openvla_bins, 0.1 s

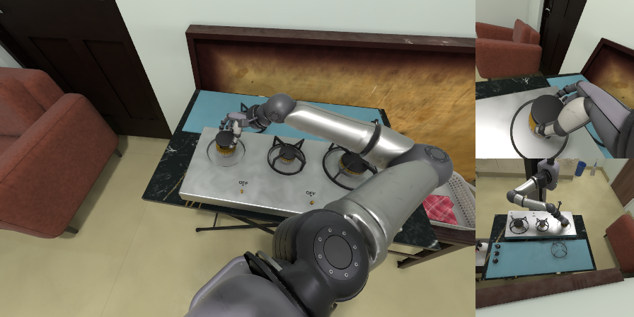R -36 -65 584, -45 69 56, -49 -72 50, 39, tips 12 4 105, 12 74 105, 5 37 53, -9 36 48. Base. Head -40 55. Camera 1294, 0 -57 -82

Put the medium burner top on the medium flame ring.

128 130 130 127 129 128 76 128 128 128 128 128 128 128 128 128 128 128 128 128 128 128 128 128
